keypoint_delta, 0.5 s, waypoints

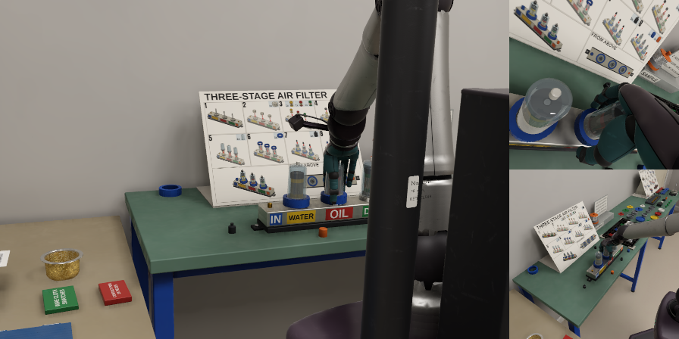R 177 341 1213, 1 100 -2, 4 2 100, 64, tips 15 7 124, 21 86 126, 4 87 125, -13 87 122, -28 89 109. Base. Camera 409, 0 23 97, 100 -2 0

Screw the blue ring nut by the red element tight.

R501498497555501528445499481t500500500i500500500m500500500r500499500l500500500 B500500500
